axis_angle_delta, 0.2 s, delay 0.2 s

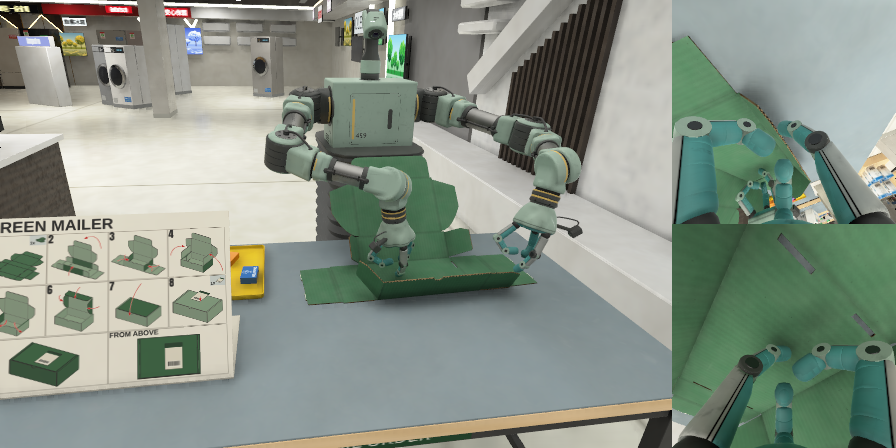R 525 -39 17, 1 14 -99, -98 -17 -3, 10, tips 0 1 145, 16 9 108, -17 10 108. L 664 199 88, 14 -31 -94, 98 18 9, 9, tips 0 0 147, 16 -9 108, -17 -10 108. Base. Camera 1437 -387 553, -90 18 -39, 19 98 2

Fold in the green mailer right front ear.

right position: -0.1 0.0 -1.3; rotation: -0.09 0.64 -0.76 0.4; gripper: 2.5; thumb: 0.0 -2.6 1.0; index: 0.0 0.0 0.0; middle: 0.0 0.0 0.0
left position: -3.6 -1.2 -2.6; rotation: -0.17 0.29 0.94 20.1; gripper: 1.0; thumb: 0.0 0.0 -0.1; index: 0.0 0.0 0.0; middle: 0.0 0.0 0.0
base: 0.0 0.0 0.0
